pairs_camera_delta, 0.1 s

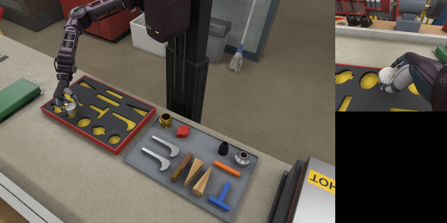R -426 -21 1072, 44 83 34, -72 55 -42, 32, tips 12 7 105, 13 67 105, 5 38 53, -8 35 48, -18 35 43. Base. Camera 849, 0 -69 -73

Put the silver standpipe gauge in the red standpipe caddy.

position x=+2 y=-2 z=-1 rotation rx=+0.0 ry=-0.1 rz=+0.1 grip=-15 thumb thumb_x=+1 thumb_y=+13 thumb_z=-1 index index_x=+1 index_y=-13 index_z=-2 middle middle_x=+0 middle_y=+0 middle_z=+0 ring ring_x=+0 ring_y=+0 ring_z=+0 little little_x=+0 little_y=+0 little_z=+0 | base forward=+25 left=-11 turn_left=-2.2
